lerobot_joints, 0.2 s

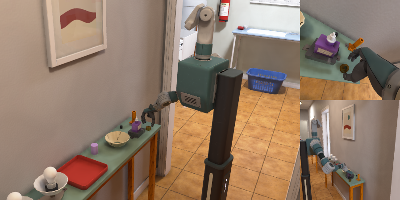R joints 28 50 -64 107 12 -59 70, 481 -170 845, 0 1 -100, 100 -6 0, 51, tips 15 14 125, 24 80 125, 6 80 125, -10 40 66, -21 39 59. Torso joints 824. Base. Camera -619 1263 1787, 56 -73 -40, -78 -62 4
{"j1.pos": 27.6, "j2.pos": 50.4, "j3.pos": -63.8, "j4.pos": 107.3, "j5.pos": 12.1, "j6.pos": -59.1, "j7.pos": 69.6, "grip.pos": 53, "thumb_x.pos": 14.9, "thumb_y.pos": 13.9, "thumb_z.pos": 124.6, "index_x.pos": 23.9, "index_y.pos": 79.9, "index_z.pos": 125.2, "middle_x.pos": 6.3, "middle_y.pos": 80.3, "middle_z.pos": 125.1, "ring_x.pos": -9.9, "ring_y.pos": 39.9, "ring_z.pos": 66.2, "little_x.pos": -21.1, "little_y.pos": 39.3, "little_z.pos": 59.4, "t1.pos": 824.3, "forward.pos": 0.0, "left.pos": 0.0, "turn_left.pos": 0.0}

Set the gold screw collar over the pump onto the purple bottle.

{"j1.pos": 26.8, "j2.pos": 49.7, "j3.pos": -63.9, "j4.pos": 105.6, "j5.pos": 10.9, "j6.pos": -57.7, "j7.pos": 70.0, "grip.pos": 43, "thumb_x.pos": 14.9, "thumb_y.pos": 18.9, "thumb_z.pos": 124.6, "index_x.pos": 23.9, "index_y.pos": 74.9, "index_z.pos": 125.2, "middle_x.pos": 6.3, "middle_y.pos": 75.4, "middle_z.pos": 125.1, "ring_x.pos": -10.0, "ring_y.pos": 39.7, "ring_z.pos": 66.1, "little_x.pos": -20.8, "little_y.pos": 39.3, "little_z.pos": 59.5, "t1.pos": 824.3, "forward.pos": 0.0, "left.pos": 0.0, "turn_left.pos": 0.0}
